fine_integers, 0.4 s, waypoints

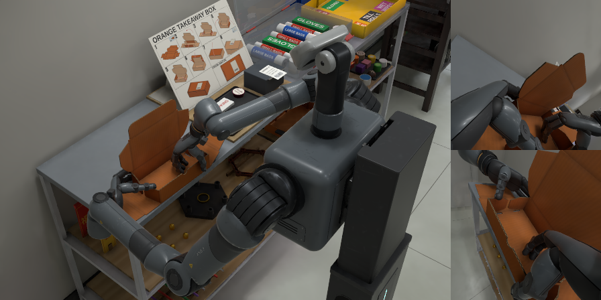R 539 -70 825, -22 -5 -97, 87 44 -22, 57, tips 18 7 123, 27 81 124, 6 82 123, -15 76 121. L 608 81 859, -25 -96 -12, -97 25 5, 96, tips 18 13 122, 29 -105 124, 6 -106 125, -18 -106 121. Base. Camera -379 865 2002, 49 -59 -65, -78 -62 -2
53904,-6968,82490,-15612,-25246,2458,5730,1759,741,12332,2664,8051,12366,560,8190,12289,-1523,7649,12116,60757,8116,85899,11212,-13813,9347,9600,1822,1253,12209,2891,-10456,12400,560,-10628,12494,-1791,-10623,12129,0,0,0

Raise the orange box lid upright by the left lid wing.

53128,-7412,80645,-15430,-24852,3059,6345,1651,501,12332,2715,8811,12465,560,8799,12389,-1573,8549,12116,60849,7964,84813,10902,-14139,9656,9600,1535,1219,12239,2910,-10440,12433,560,-10647,12491,-1746,-10622,12132,-5,0,-1
